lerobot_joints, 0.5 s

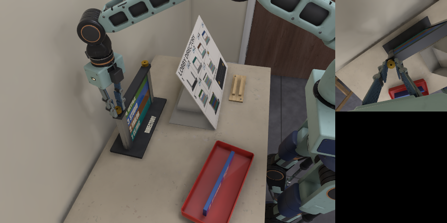R joints -7 57 13 56 -12 69 36, 671 143 229, 0 0 -100, -30 -95 0, 25. Torso joints 439. Base. Camera 309 646 812, 25 -65 -72, -96 -29 -7
{"j1.pos": -6.6, "j2.pos": 56.6, "j3.pos": 12.9, "j4.pos": 55.7, "j5.pos": -11.6, "j6.pos": 68.5, "j7.pos": 35.5, "grip.pos": 18, "t1.pos": 439.2, "forward.pos": 0.0, "left.pos": 0.0, "turn_left.pos": 0.0}

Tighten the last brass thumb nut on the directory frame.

{"j1.pos": -13.0, "j2.pos": 55.8, "j3.pos": -0.8, "j4.pos": 56.1, "j5.pos": 0.5, "j6.pos": 67.9, "j7.pos": 95.4, "grip.pos": 12, "t1.pos": 439.2, "forward.pos": 0.0, "left.pos": 0.0, "turn_left.pos": 0.0}
